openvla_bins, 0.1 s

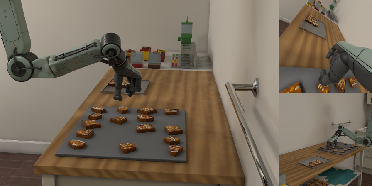R -55 22 1705, -1 96 27, 53 -23 82, 32, tips 21 21 132, 21 91 133, 8 53 90, -13 48 79. Base. Camera 513, 1 -96 -26

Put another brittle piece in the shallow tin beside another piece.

129 134 106 128 136 130 71 128 128 128 128 128 128 128 128 128 128 128 128 128 128 128
